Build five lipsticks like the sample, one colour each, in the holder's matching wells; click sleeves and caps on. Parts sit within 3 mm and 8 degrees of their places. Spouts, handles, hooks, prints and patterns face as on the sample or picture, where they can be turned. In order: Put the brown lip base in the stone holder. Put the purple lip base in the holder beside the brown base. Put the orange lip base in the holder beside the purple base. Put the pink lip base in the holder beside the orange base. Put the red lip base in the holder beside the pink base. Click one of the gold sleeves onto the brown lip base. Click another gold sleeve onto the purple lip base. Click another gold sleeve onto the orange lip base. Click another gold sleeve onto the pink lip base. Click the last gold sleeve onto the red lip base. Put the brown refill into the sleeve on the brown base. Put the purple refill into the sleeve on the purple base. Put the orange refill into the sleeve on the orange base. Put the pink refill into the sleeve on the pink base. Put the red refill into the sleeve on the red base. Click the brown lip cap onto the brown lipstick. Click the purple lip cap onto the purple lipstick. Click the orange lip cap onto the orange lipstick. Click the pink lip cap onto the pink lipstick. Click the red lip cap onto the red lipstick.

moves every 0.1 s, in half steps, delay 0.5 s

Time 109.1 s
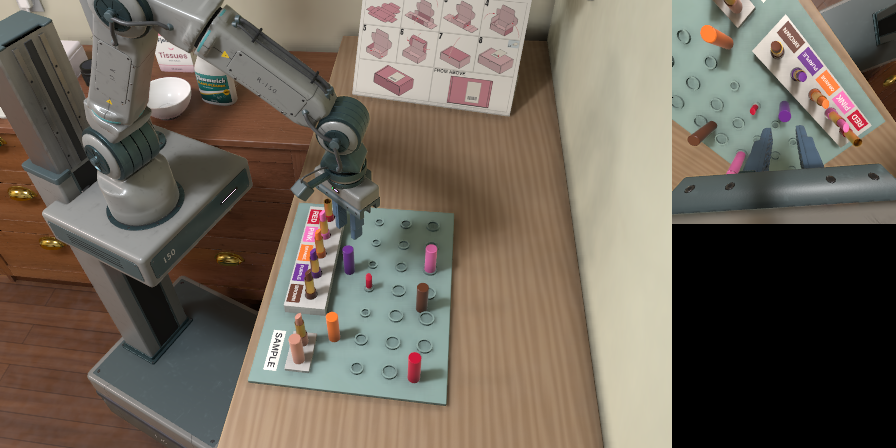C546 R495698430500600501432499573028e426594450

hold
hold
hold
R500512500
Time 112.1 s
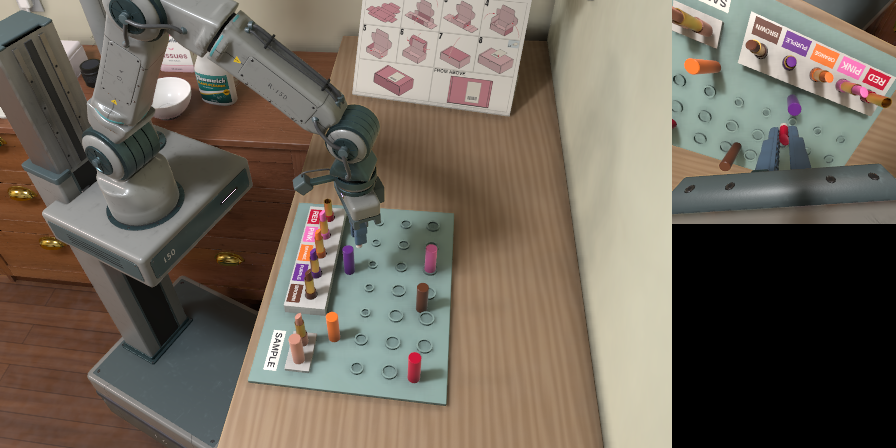C546 R495695434501600500484500599010e423590459

R470510567500566500500
R476518559500560500500
R482522542501548502500
R491522521500532500500
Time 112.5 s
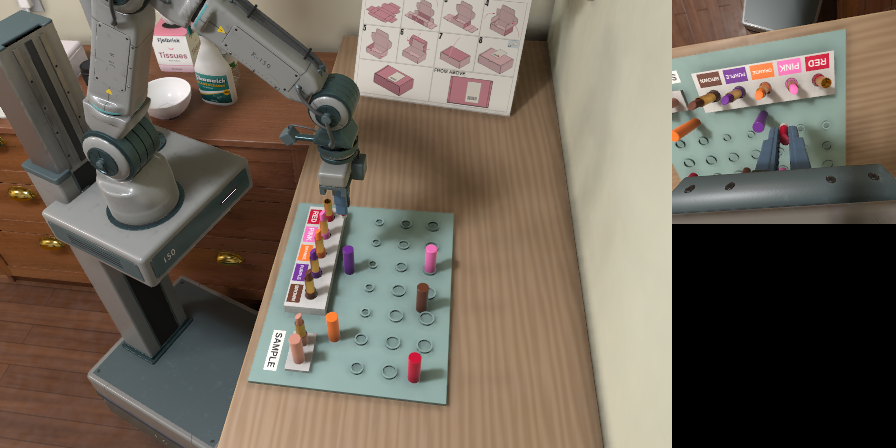C546 R488693450500600500535500594010e416585468

R496516509500518500500
R499508503500508500500
hold
hold
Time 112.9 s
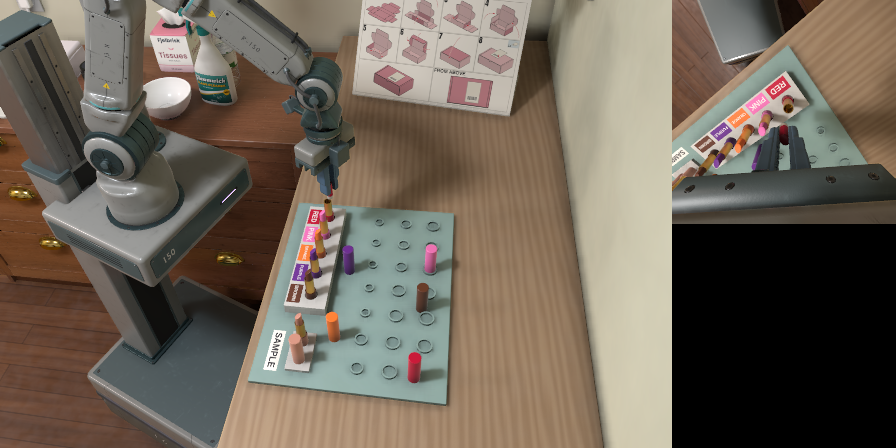C546 R482696463500600499573500568010e413584473

hold
R500510500
R500518500502500499500
R500524500
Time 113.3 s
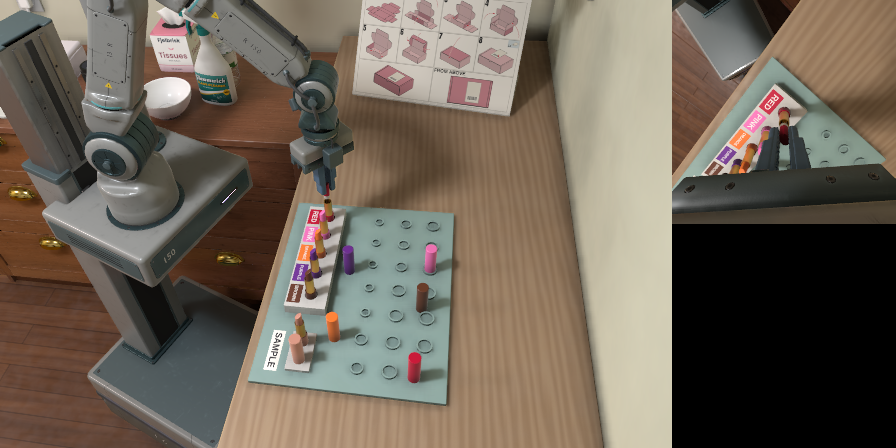C546 R482699465500600499581501558010e414584474

R499524498
R499520498
R502514499
R500508500
hold
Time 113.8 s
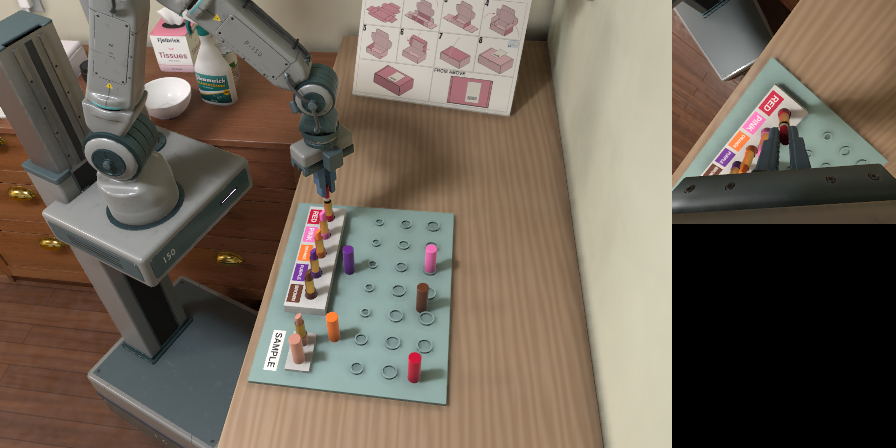C546 R482701465500600500581500558010e416585473

hold
hold
R500500500500500500526
hold
